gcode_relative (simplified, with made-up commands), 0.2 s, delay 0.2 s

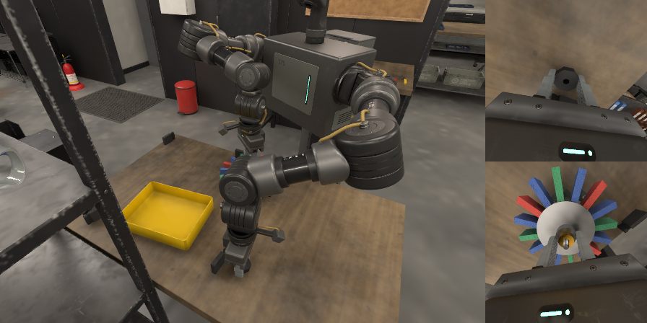R 369 81 116, 0 0 -100, -22 -97 0, 37. L 565 330 16, 0 0 -100, 80 60 1, 40. Base. Camera 768 651 641, -43 -67 -60, -83 55 -1

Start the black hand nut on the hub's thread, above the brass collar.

T1 G91 G1 X0.2 Y-1.2 Z18.5
T2 G91 G1 X-0.6 Y-0.9 Z1.4 A0.0 B0.0 C0.0 S0.3
